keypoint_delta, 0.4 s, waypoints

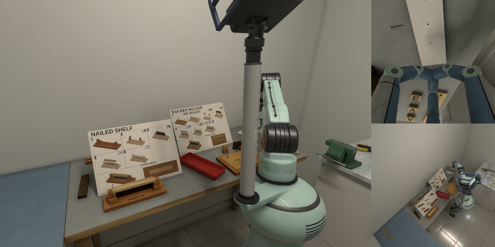R 520 568 1388, 0 100 0, 98 0 21, 0, tips 0 -6 131, 6 2 131, -5 3 132. Base. Camera 634, 0 35 94, 100 0 0

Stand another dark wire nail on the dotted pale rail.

R389461396497500493501500510t500510492i484492485m516491485 B500500500
